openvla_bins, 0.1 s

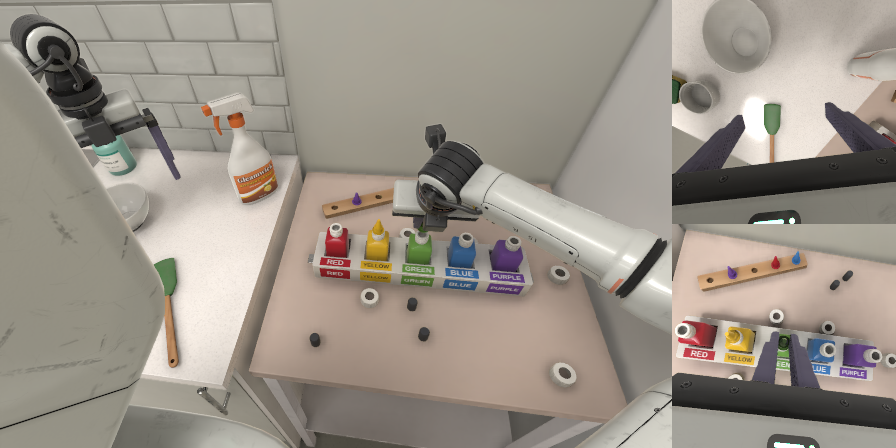R 170 -5 685, 12 22 97, 99 7 -14, 17. L -372 -71 670, 5 65 76, 84 -44 32, 128. Base. Camera 1538, -6 -65 -76

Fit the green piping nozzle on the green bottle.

128 129 129 128 128 128 21 128 128 128 128 128 128 255 128 128 128
